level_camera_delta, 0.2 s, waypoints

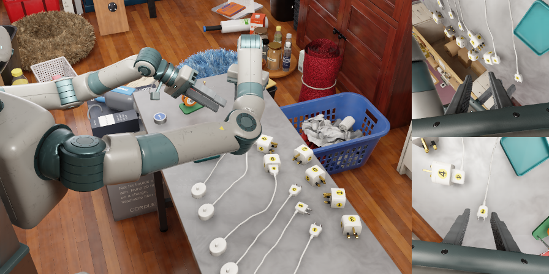R 112 1070 1385, -2 100 3, -91 -3 41, 47. L 16 963 1278, 81 58 -8, -49 75 45, 37. Camera 1151, -2 65 76, 100 2 0

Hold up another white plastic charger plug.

R494529519497505499500 L507498503508491494500
